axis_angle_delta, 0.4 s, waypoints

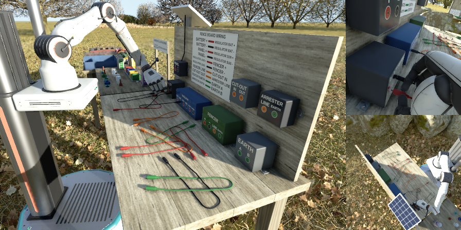R 566 402 29, 42 4 -91, 31 -94 11, 1, tips 24 51 155, 26 82 158, 9 64 89, -13 62 79, -33 60 72. Base. Camera 522 -1000 495, 7 91 -42, 100 -7 0

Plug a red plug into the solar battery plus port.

position: -0.4 -0.2 -0.2; rotation: 0.75 0.58 0.32 0.1; gripper: 0.1; thumb: 0.0 0.0 0.0; index: 0.0 -0.1 0.0; middle: 0.0 0.0 0.0; ring: -0.1 0.0 0.0; little: 0.1 0.0 0.0
base: 0.0 0.0 0.0
